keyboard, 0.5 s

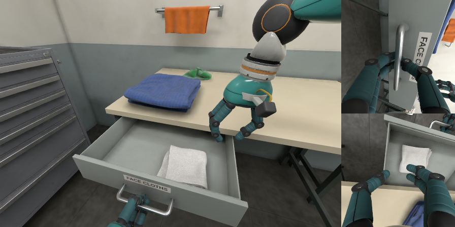R 145 223 264, -10 99 4, -99 -10 3, 36, tips 0 -27 145, 12 26 147, -12 26 147. L -75 378 185, 27 31 91, 7 -95 30, 0, tips 0 5 145, 12 -4 146, -12 -5 146. Base. Head 17 32. Camera 1065, 0 52 85, 100 0 0

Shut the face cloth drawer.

R> d20 r53 s12 i6 q11 l2 index 0 1 0
